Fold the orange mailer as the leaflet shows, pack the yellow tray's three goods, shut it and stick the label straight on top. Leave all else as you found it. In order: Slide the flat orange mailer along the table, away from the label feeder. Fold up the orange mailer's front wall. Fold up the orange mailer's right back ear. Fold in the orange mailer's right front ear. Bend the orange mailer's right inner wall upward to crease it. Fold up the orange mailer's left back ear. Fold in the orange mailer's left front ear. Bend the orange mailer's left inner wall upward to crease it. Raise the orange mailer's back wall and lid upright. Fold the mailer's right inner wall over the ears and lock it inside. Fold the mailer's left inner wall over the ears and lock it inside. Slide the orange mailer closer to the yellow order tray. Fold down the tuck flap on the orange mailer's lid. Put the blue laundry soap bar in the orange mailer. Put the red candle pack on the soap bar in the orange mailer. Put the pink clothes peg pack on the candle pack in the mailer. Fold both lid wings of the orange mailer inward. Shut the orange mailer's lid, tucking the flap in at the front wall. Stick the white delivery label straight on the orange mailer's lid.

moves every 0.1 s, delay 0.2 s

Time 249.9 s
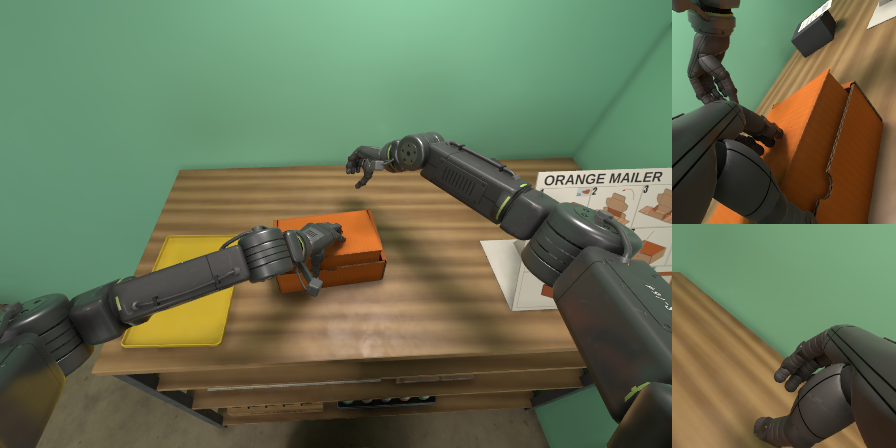C550 R512620392459591510465475590033t513516605i517562605m503562606r489563603l477564591e579578303 L495632340512598516442520421081t513508604i517412604m504409605r490412602l477416588e408594283 E497549

R517477506522508507500 L500509497494500504500i501501500m500504500
R518479504523508507500 L500510497496500503500m500506501
R521482502520510505500 L500507498i501501500
R527485500516513501500 Lm500507501
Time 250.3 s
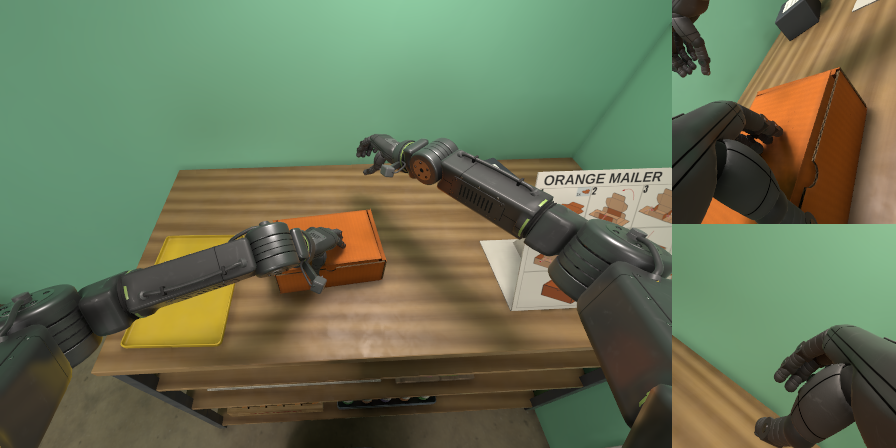C550 R517612396455582535476451584033t512516605i517562605m503562606r489563603l477565591e584584297 L495635338506599508442510419081t513509604i518411604m503408604r490411602l477413586e409593285 E497549

R534488497510517497500 L499496499i500498499
R541492494506521493500e498533475 L499483499m501507501
R545496490503523491500 L495471503500502500500
R548498488502524490500 L490462509500505500500i500497499m500500501e489475510
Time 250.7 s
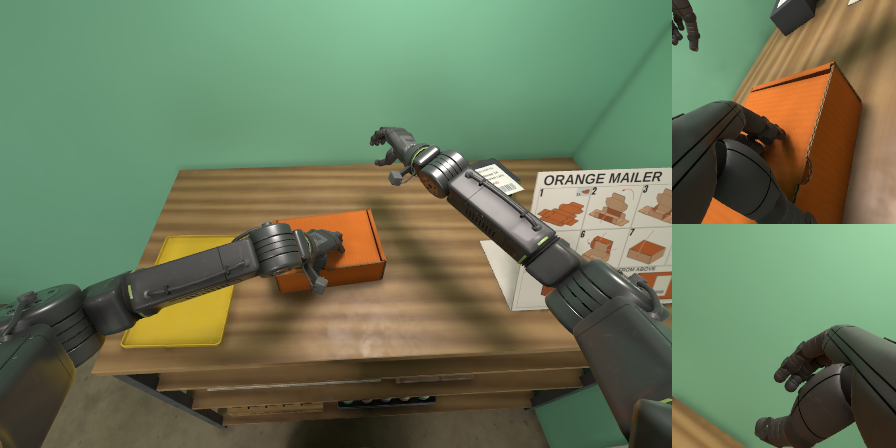C550 R526607396460574554487437577033t512516605i517562605m503562606r489563603l477565591e585596289 L495636338505600507441509419081t513509604i518414605m503412605r490411602l477413586e410593285 E497549

R549499487501524490500 L481461517499509500500i500497499m500497500
R549500487501524490500 L472463525499512500500
R548500487500524490500 L465465532499515501500
R548501487500524490500 L462466535500516500500
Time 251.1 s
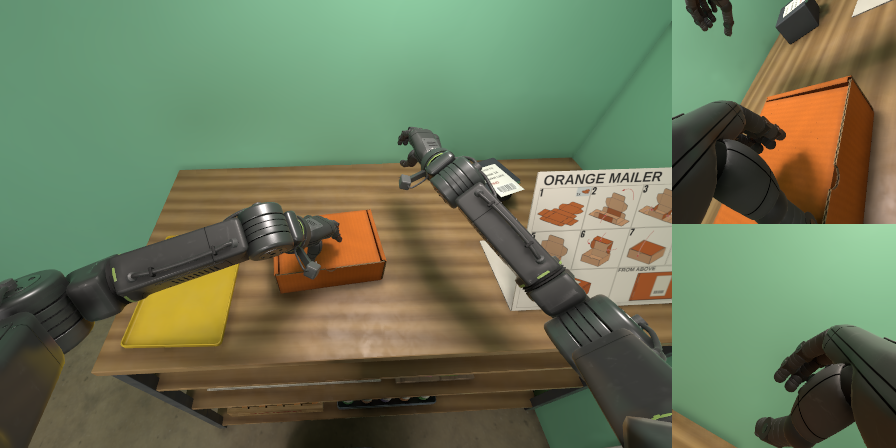C550 R542606393483575564500436576033t512516605i517562605m503562606r489563603l477565591e585603282 L491625342505600506436508423081t513509604i518414605m503413606r490411602l477413586e405584288 E497549

R548501487500524489500 L461466536500517500500
R548502487501524489500 L460467535500517500500
R548501487501524489500e499506492 L461466535500517501500
R548501487501524490500e500504494 L461466535499517501500
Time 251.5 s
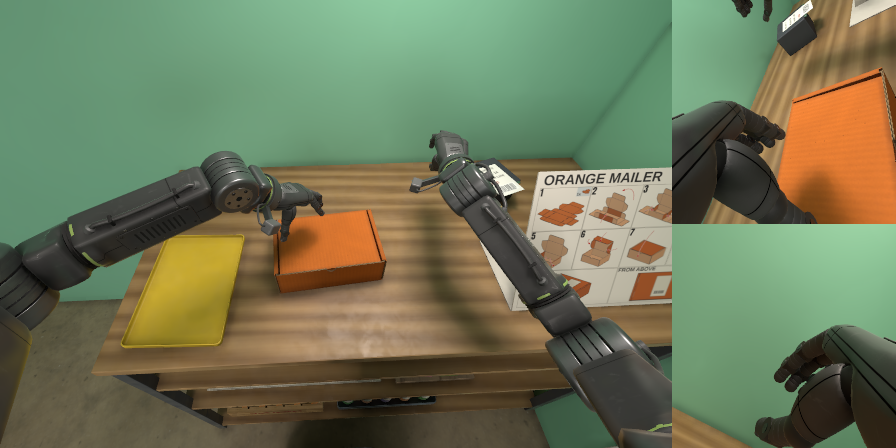C550 R558606390508575565513434574033t512516605i517562605m503562606r489563603l477565591e586607277 L479614353505600505424507436081t513509604i518414605m503412605r490411602l477413586e401574289 E497549

R548501487500524490500 L462467535499518501500
R548502487500524490500 L462467535500518501500
R540502489500520491500 L468472529500515500500
R525502493 L480482518
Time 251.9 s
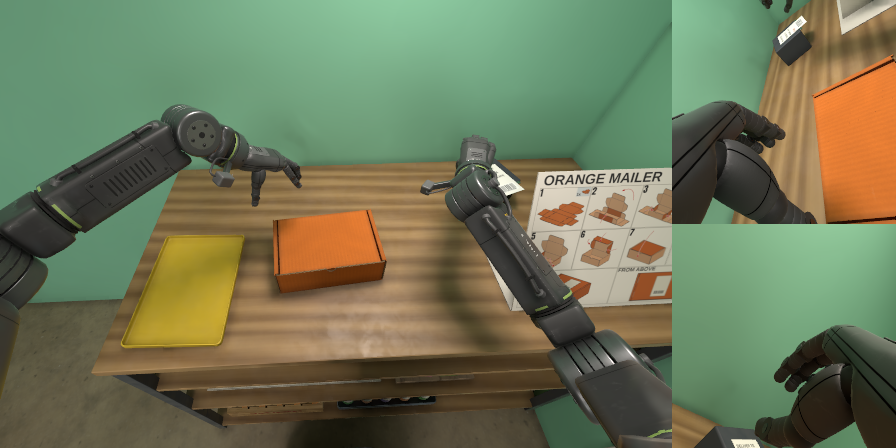C550 R575605386533572561524431568033t512516605i517562605m503562606r489563603l477565591e586608275 L466604365505600502413505451081t513509604i518414605m503412605r490411602l477413586e404568293 E497549

R512501496
hold
hold
hold
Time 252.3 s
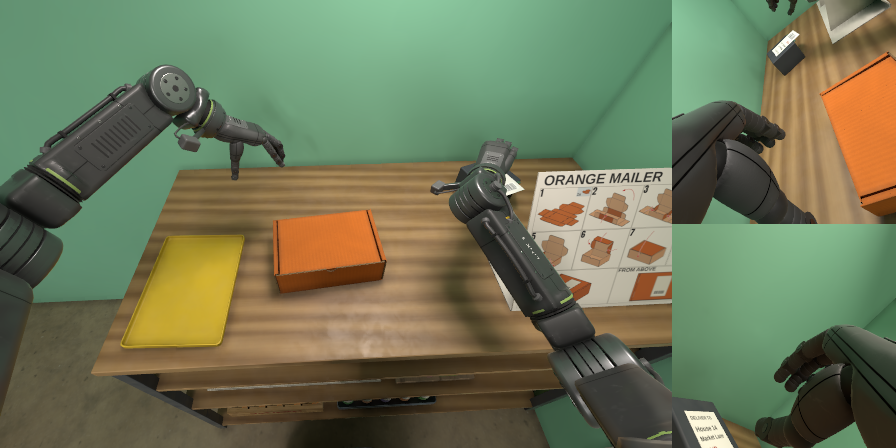C550 R583606383545569556528429565033t512516605i517562605m503562606r489563603l477565591e586608274 L460598371506600502408506461081t513509604i518414605m503412605r490411602l477413586e407566296 E497549

hold
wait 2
R502500499 L501499498 B500501500
R504499499 L503499498 B500503500
R506499499 L505499499 B500505500
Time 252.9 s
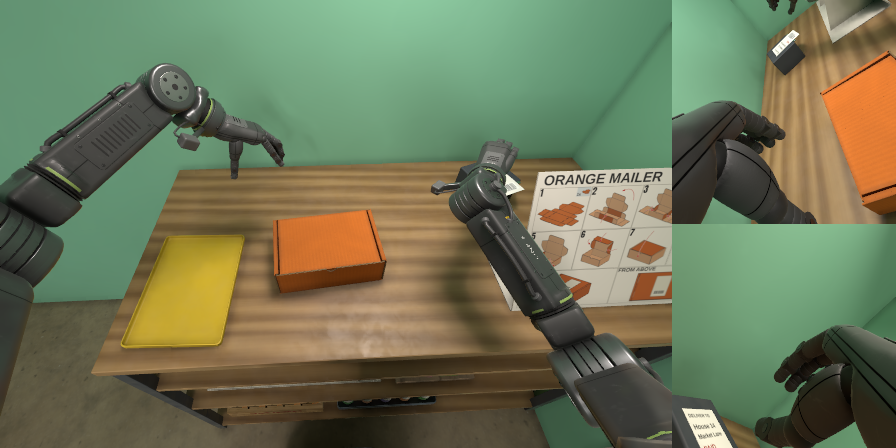C550 R584606383546569556529429565033t512516605i517562605m503562606r489563603l477565591e585608275 L460598371505600502408505461081t513509604i518414605m503412605r490411602l477413586e407565296 E497549

R506499499 L507500499 B500506500
R508499499 L509500500 B500508500
R511499499 L511499499 B499509500
R513499500 L513499500 B499511500
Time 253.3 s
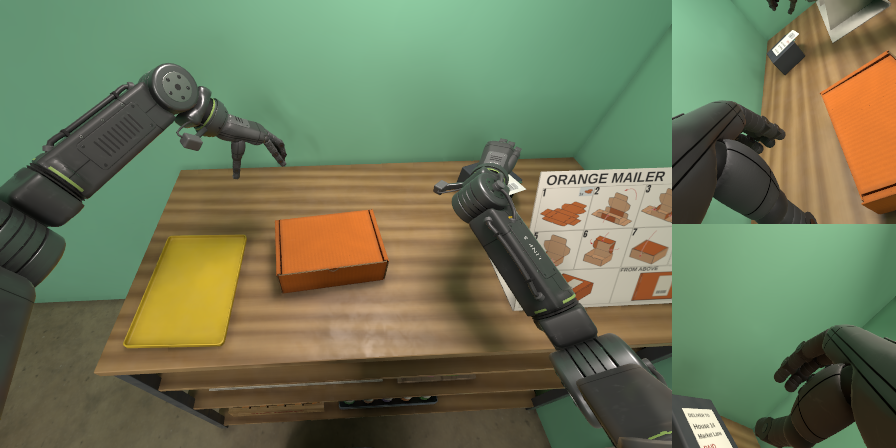C550 R585606384546569556529429565033t512516605i517562605m503562606r489563603l477565591e586608274 L462598371505600502408505461081t513509604i518414605m503412605r490411602l477413586e407566296 E497549

R514499499 L514499499 B500512500
R516499500 L516499499 B500513500
R517499501 L517500500 B500514500
R519499501 L518500500 B500515500
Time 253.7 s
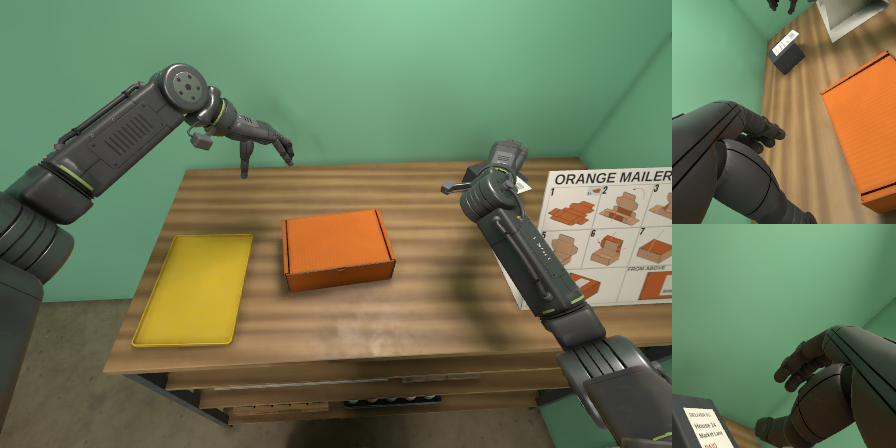C550 R590606384546569556529429565033t512516605i517562605m503562606r489563603l477565591e588607274 L466598372505600502408505461081t513509604i518414605m503412605r490411602l477413586e409566298 E497549

R520498500 L520499500 B500516500
R520498500 L521499500 B499516500
R521499500e510493499 L521499500 B499517500
R522499499e511493499 L522499500 B500517500
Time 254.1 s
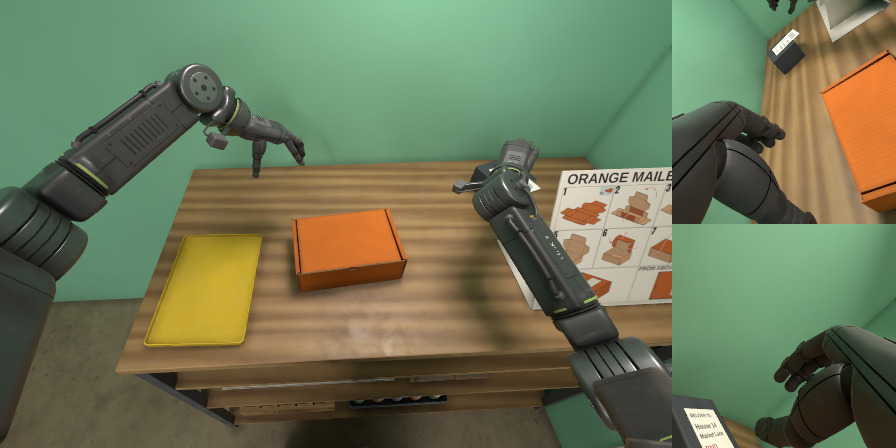C550 R596606384546570556528429565033t512516605i517562605m503562606r489563603l477565591e591606272 L472598372505600502408505461081t513509604i518414605m503412605r490411602l477413586e413566299 E497549

R522499500e510493500 L522499500 B500517500
R522499501e508493500 L522500501 B500517500
R522499501e507493500 L522499500 B499517500
R521498500e507494500 L521499499 B500517500
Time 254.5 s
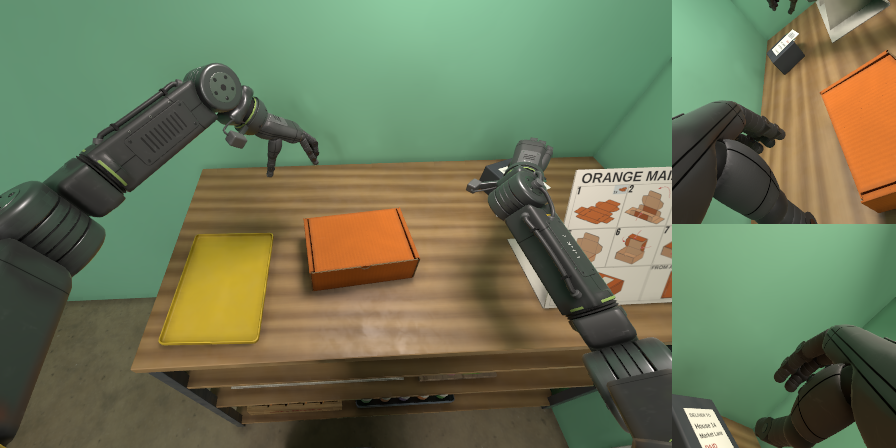C550 R603606385546569556528429565033t512516605i517562605m503562606r489563603l477565591e594603272 L479598373505600502408505461081t513509604i518414605m503412605r490411602l477413586e417565302 E497549

R521498499e507494500 L520499499 B500517500
R520499500 L520499500 B500516500
R519499500 L519499501 B499515500
R519499500 L519499500 B499514500
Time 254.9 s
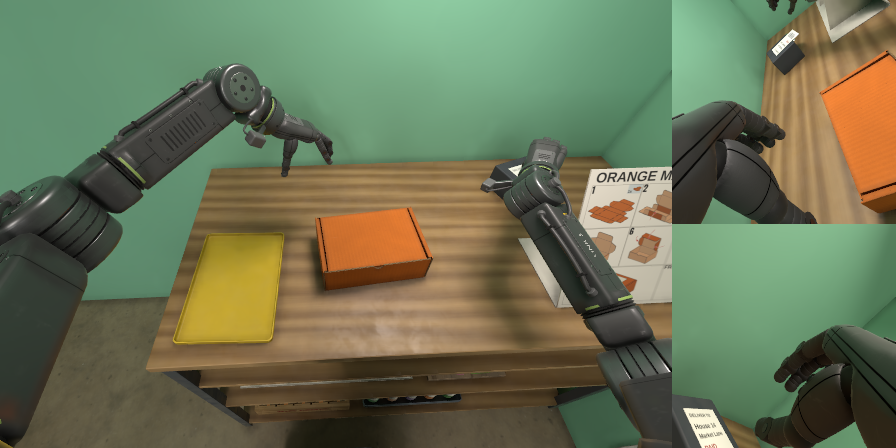C550 R610606385546569556529429565033t512516605i517562605m503562606r489563603l477565591e597602271 L486598373505600502408505461081t513509604i518414605m503412605r490411602l477413586e422565303 E497549

R518499499 L518499499 B500513500
R515499499 L516499499 B500512500
R514499500 L514500500 B500511500
R512499500 L512500500 B500509500
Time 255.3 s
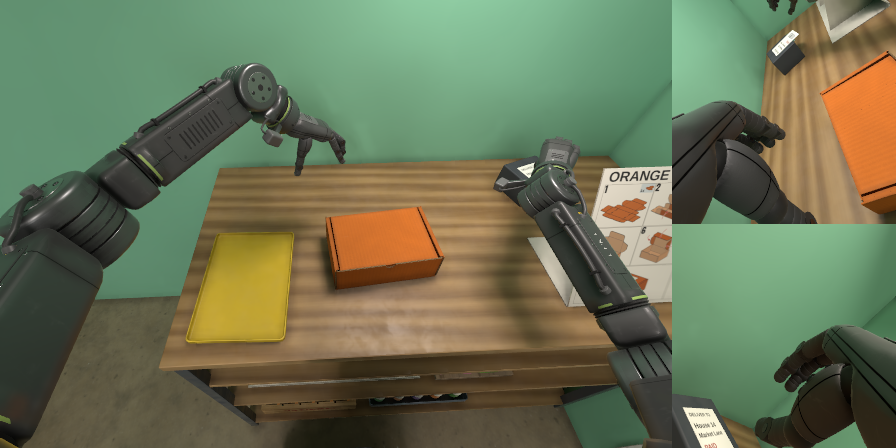C550 R616606386546569556528429565033t512516605i517562605m503562606r489563603l477565591e599600271 L493598373505600502408505461081t513509604i518414605m503412605r490411602l477413586e427565305 E497549

R510498499 L510499499 B500508500
R509499499 L508499499 B500507500
R506498499 L507499498 B500505500
R504498499 L504499498 B500503500
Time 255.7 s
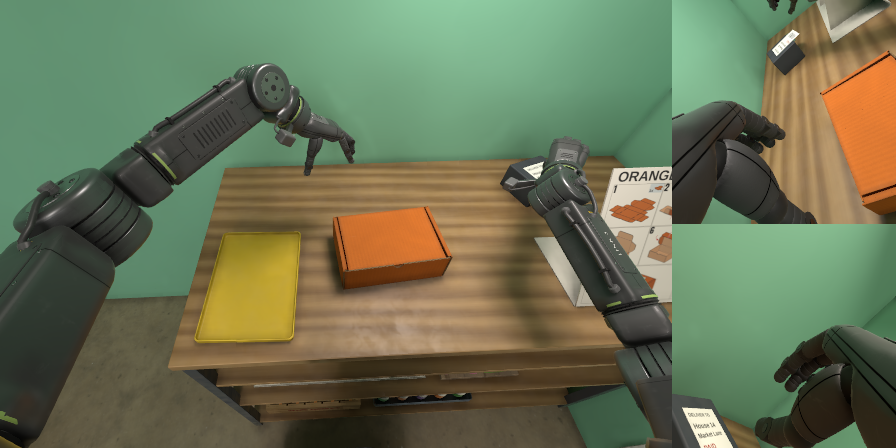C550 R620606386546570555529429565033t512516605i517562605m503562606r489563603l477565591e600599270 L497598374505600502408505461081t513509604i518414605m503412605r490411602l477413586e430564305 E497549

hold
L501499499
hold
hold
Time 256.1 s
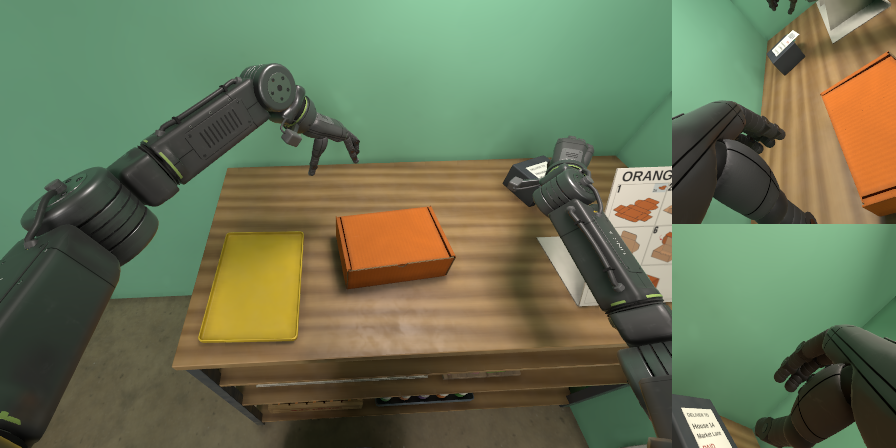C550 R622606386546569556529429565033t512516605i517562605m503562606r489563603l477565591e601599270 L498598374505600502408505461081t513509604i518414605m503412605r490411602l477413586e431564306 E497549

hold
hold
R499501499 L499502498
R499507499e499508502 L499508498e503508501
R499516499e499517502 L499516498e503517501
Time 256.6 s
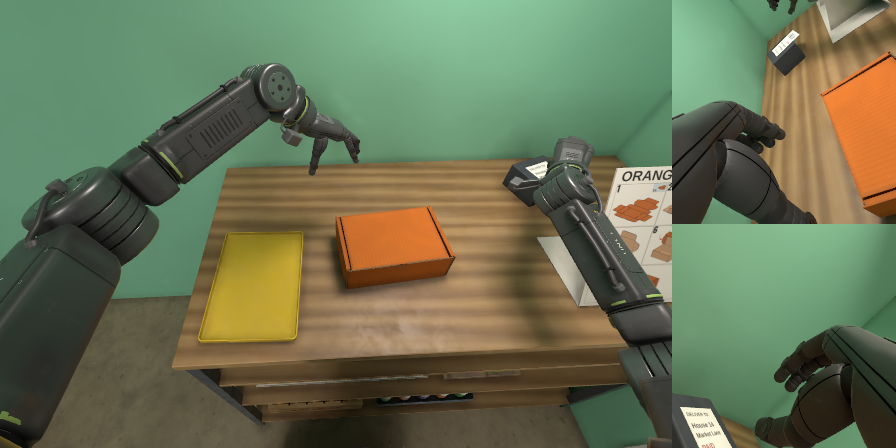C550 R622606386546569556529429565033t512516605i517562605m503562606r489563603l477565591e601599270 L498598374505600502408505461081t513509604i518414605m503412605r490411602l477413586e431564306 E497549

R499525499e498526502 L499525499e503526500
R499532499e497530502 L499532499e503531500
R499532499e497531501 L499533499e503531500
R499531498e497530501 L499532498e502531500
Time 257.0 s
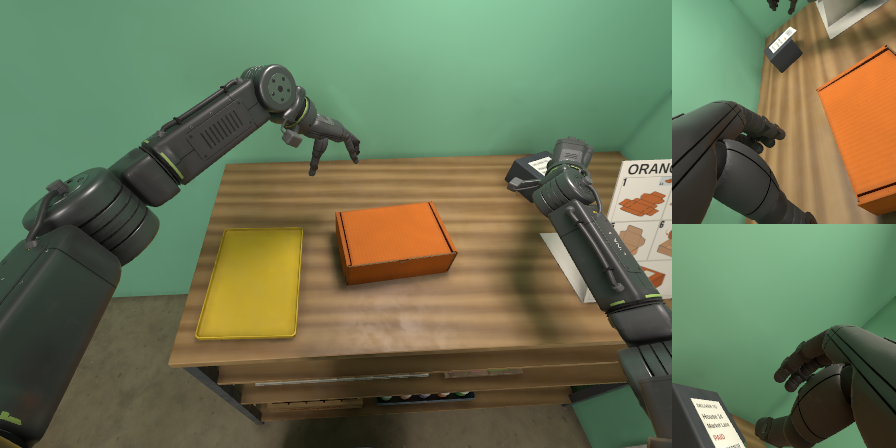C550 R622607386546570556529429565033t512516605i517562605m503562606r489563603l477565591e600599271 L498599374505600502408505461081t513509604i518414605m503412605r490411602l477413586e431565306 E497549

R499527498e498528502 L499528498e502528500
R499525498e498527502 L499526498e502527500
R499523499e499526502 L499524499e502525501
R498523499e499526502 L499523499e503526501
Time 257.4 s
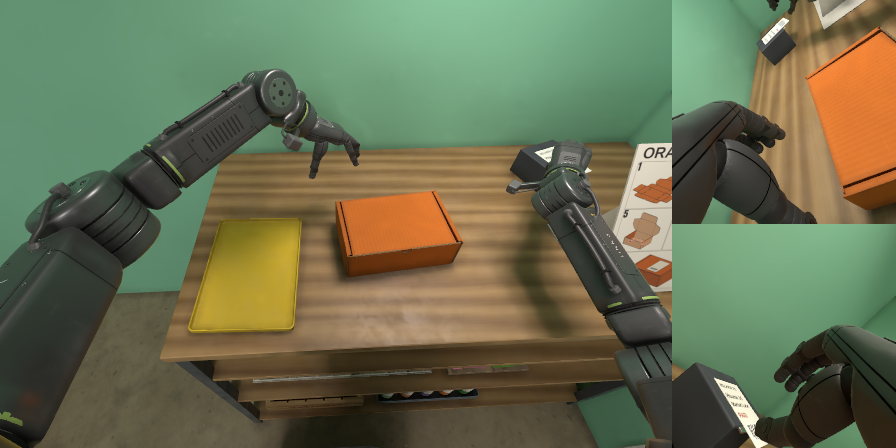C550 R622608386546569556529429565033t512516605i517562605m503562606r489563603l477565591e600600270 L498600374505600502408505461081t513509604i518414605m503412605r490411602l477413586e431566305 E497549

R499520499e501525503 L499520499e502524501
R499513499e501518502 L499514498e502518501
hold
L499501498
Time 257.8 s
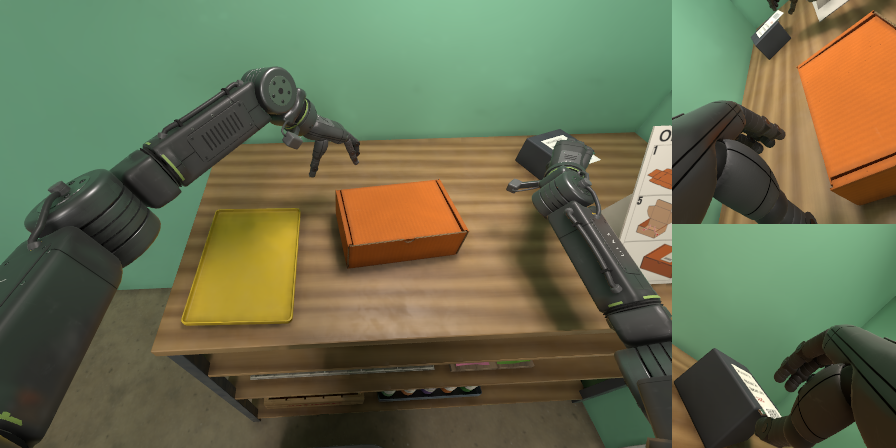C550 R622607386546570556529429565033t512516605i517562605m503562606r489563603l477565591e600599270 L498599374505600502408505461081t513509604i518414605m503412605r490411602l477413586e431565306 E497549

hold
hold
hold
R511504503504503495500
R524509507507507489500
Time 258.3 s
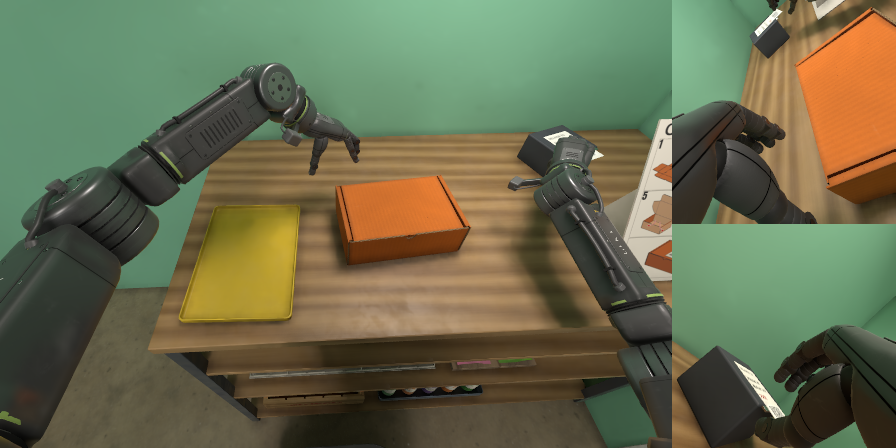C550 R622606386546569556529429565033t512516605i517562605m503562606r489563603l477565591e601599271 L498598374505600502408505461081t513509604i518414605m503412605r490411602l477413586e431564306 E497549

R533513511510509485500
R535515512510510483500
R532514513509509485500
R528511513507507488500
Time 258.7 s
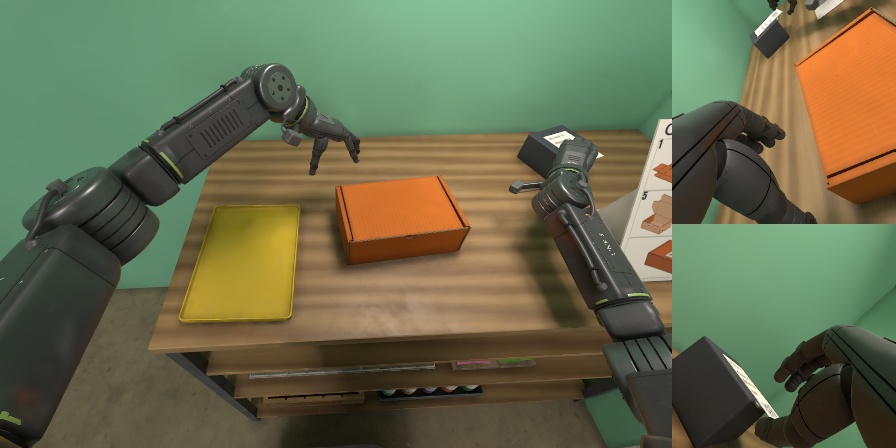C550 R630608389557560557525422557033t512516605i517562605m503562606r489563603l477565591e594601275 L498598374505600502408505461081t513509604i518414605m503412605r490411602l477413586e431564306 E497549

R522507512505504492500
R519503512
R516501512
R515499511
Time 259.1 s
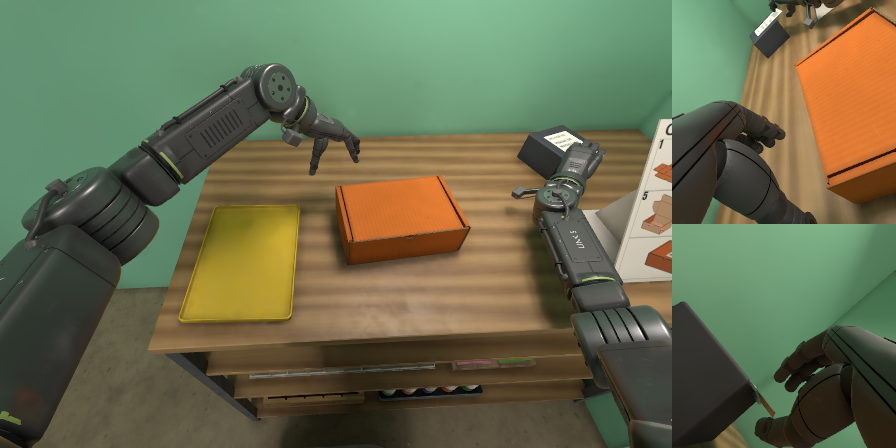C550 R640612393568547556518415549033t512516605i517562605m503562606r489563603l477565591e590596285 L498598374505600502408505461081t513509604i518414605m503412605r490411602l477413586e431564306 E497549

R510498507
R506497502
hold
hold
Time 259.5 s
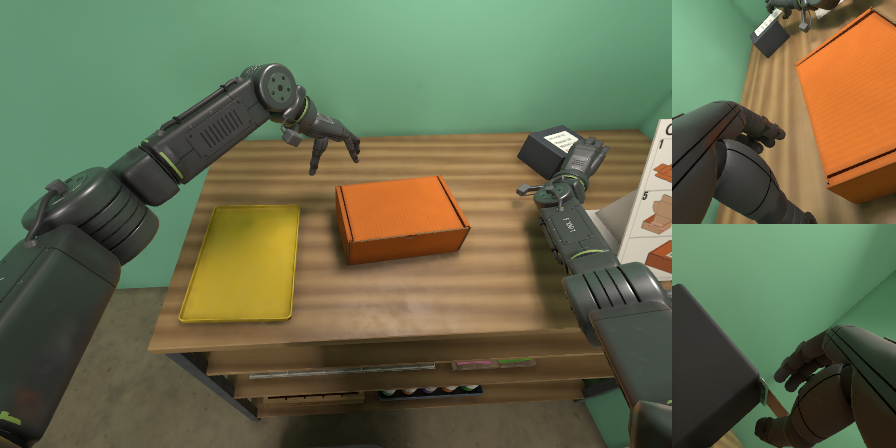C550 R645613397568546556517414549033t512516605i517562605m503562606r489563603l477565591e587588293 L498598374505600502408505461081t513509604i518414605m503412605r490411602l477413586e431564305 E497549

hold
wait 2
Rt500504500i500497500m500497500r500496500l500496500
Rt500506500i500495500m500494500r500494500l500494500
Rt500506500i500495500r500494500l500494500
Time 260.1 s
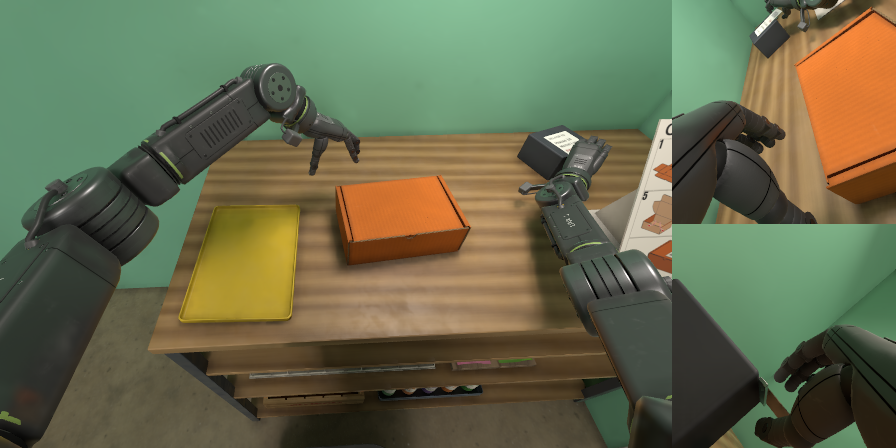C550 R646613397568546556518415549032t512517605i517561605m503561605r489562603l476564591e587587294 L498598374505600502408505461081t513509604i518414605m503412605r490411602l477413586e431564306 E497549

Rt500506500i500495500m500494500r500494500l500494500
Rt500505500i500495500m500494500r500494500l500495500
Rt500505500i500495500m500494500r500494500l501495500
Rt500505500i500495500m500494500r500494499l501495500
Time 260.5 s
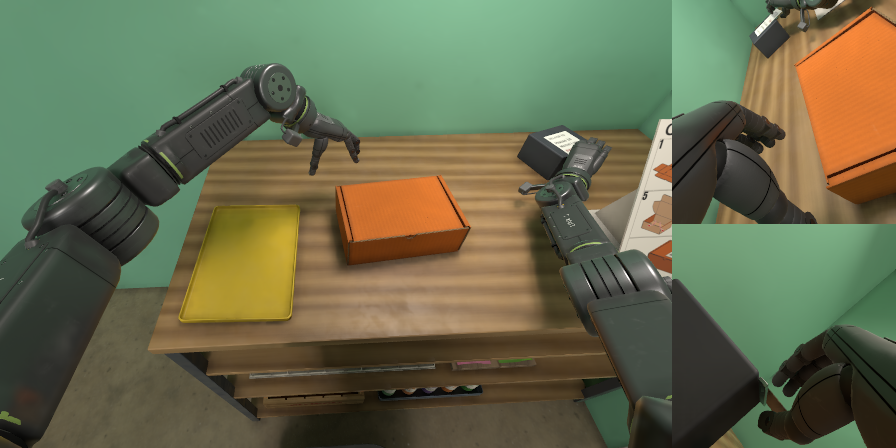C550 R646613397568546556518415549019t513523605i517556605m503555606r489555603l476557591e587587294 L498598374505600502408505461081t513509604i518414605m503412605r490411602l477413586e431564306 E497549

Rt500506500i500495500m500494500r500494499l500495500
Rt500506500i500494500m500494500r500494500l500496500
Rt500506500i500494500m500494500r500495500l500496500
R498497497499500500500t500506500i500494500r500495500l500496500
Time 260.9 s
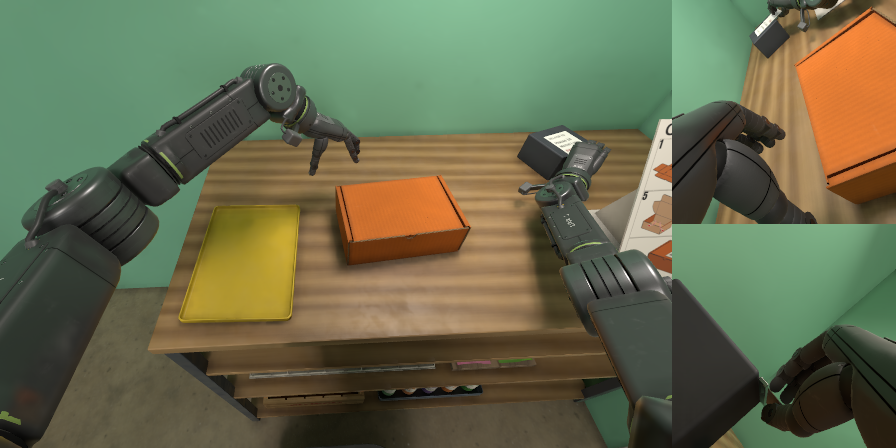C550 R646613397568546556518415549006t513530605i517550606m503547606r489548602l477551591e587587294 L498598374505600502408505461081t513509604i518414605m503412605r490411602l477413586e431564306 E497549

R498491498496498498500t500503499i500498499m500499499r500495500l500494500
R498483499492497496500t501508496i500495497m500499498r500496500l500494500
R497475501489495493500t502513494i500492496m500497498
R495469503487494490500t502514494m500496498
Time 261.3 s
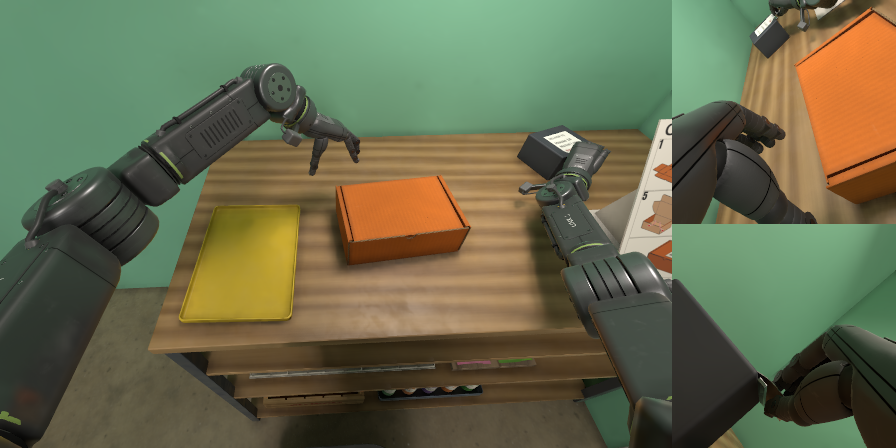C550 R646612397568547556517416551000t512533605i517547606m503544605r489542602l476545592e588589292 L498598374505600502408505461081t513509604i518414605m503412605r490411602l477413586e431564306 E497549

R491465504487493487500
R488463505488494487500t501512495m501496498
R485461505491495487500i499493497m501495498l500499500
R482461505493496487500
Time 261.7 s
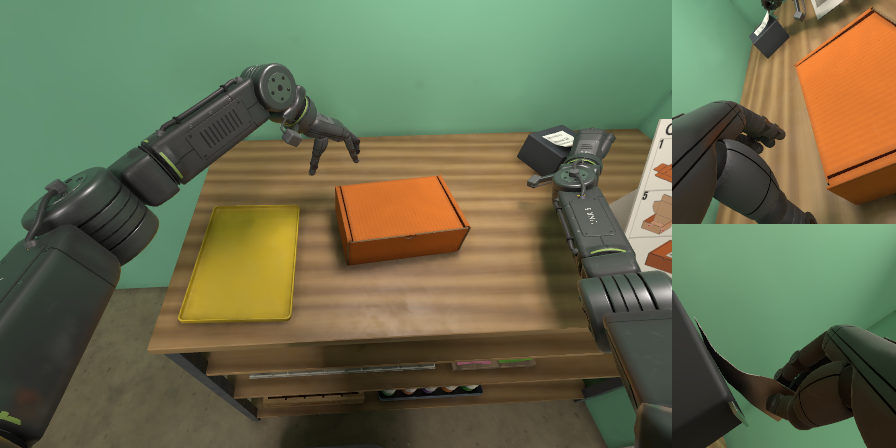C550 R644603399570548553505423563000t513536604i518546605m503544605r489540602l477542591e592590288 L498598374505600502408505461081t513509604i518414605m503412605r490411602l477413586e431564306 E497549

R477462500495497487500t500506498i499495498m500496498
R471464494497498488500
R461470487498499490500e513507484
R452478482498499493500t501509497i500494498
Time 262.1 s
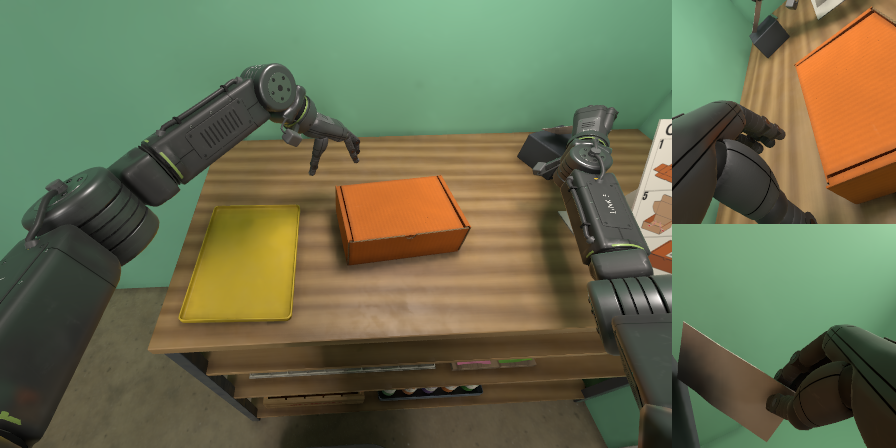C550 R639591401574542552491428569000t513536604i518545605m503543605r489540602l476541591e594590286 L498598374505600502408505461081t513509604i518414605m503412605r490411602l477413586e431564305 E497549

R445486478t501510496
R441492475t501512495i499493497m500496498
R439496474i499493497
R438497473
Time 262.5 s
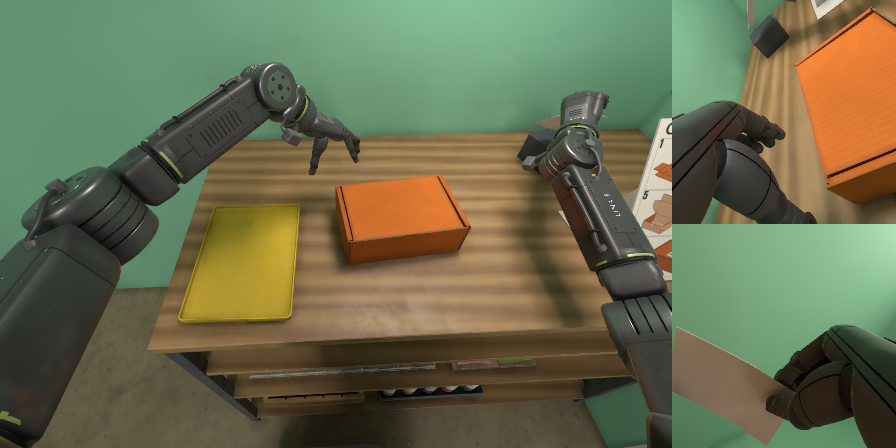C550 R624583395577537552485431571000t513536604i518545605m503543605r489540602l477541591e597594280 L498598374505600502408505461081t513509604i518414605m503412605r490411602l477413586e431564306 E497549

R438497473499500500500m501495497
R438497473e487515495
R438497474
R438497474500500500500
